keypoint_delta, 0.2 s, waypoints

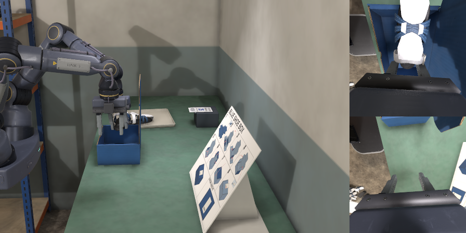R -218 516 1428, 0 100 0, 100 0 6, 60. L -224 593 1702, 10 99 1, 99 -10 -4, 45. Base. Camera 1517, 0 31 95, 100 0 0

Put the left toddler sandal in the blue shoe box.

R500500499 L504500463498499504518501493 B500500500
